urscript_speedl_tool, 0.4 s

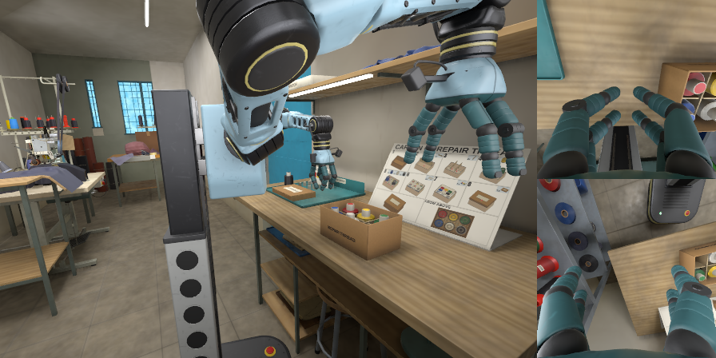R 270 59 359, 0 100 0, -20 0 98, 112, tips 19 -66 131, 19 66 131, -19 66 131, -19 -66 131. L 195 219 893, 3 100 -5, 44 -6 -90, 16, tips 19 16 131, 19 -16 131, -19 -16 131, -19 16 131. Base. Camera 354, -1 20 98, 100 5 0

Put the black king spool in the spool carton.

speedl(in_tool([0.000, 0.000, 0.000, 0.00, 0.00, 0.00]), a=5) # right
rq_move(0) # right
set_thumb([0.000, 0.000, 0.000]) # right
set_index([0.000, 0.000, 0.000]) # right
set_middle([0.000, 0.000, 0.000]) # right
set_ring([0.000, 0.000, 0.000]) # right
speedl(in_tool([0.069, -0.238, -0.013, -0.03, 0.01, 0.00]), a=5) # left
rq_move(219) # left
set_thumb([0.000, 0.000, 0.000]) # left
set_index([0.000, 0.000, 0.000]) # left
set_middle([0.000, 0.000, 0.000]) # left
set_ring([0.000, 0.000, 0.000]) # left
set_base([0.000, 0.000, 0.000])
